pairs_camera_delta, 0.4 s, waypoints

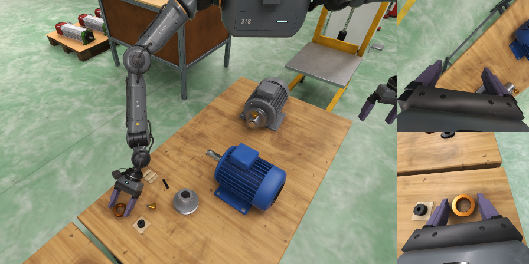R -300 292 979, -39 92 -4, -87 -35 34, 66. L 650 -51 943, -14 78 61, -99 -12 -6, 94. Base. Camera 924, 0 -70 -72

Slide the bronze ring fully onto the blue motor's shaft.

R: position x=+0 y=+0 z=+0 grip=-40 | L: position x=+0 y=+0 z=+0 | base forward=+0 left=+0 turn_left=+0.0
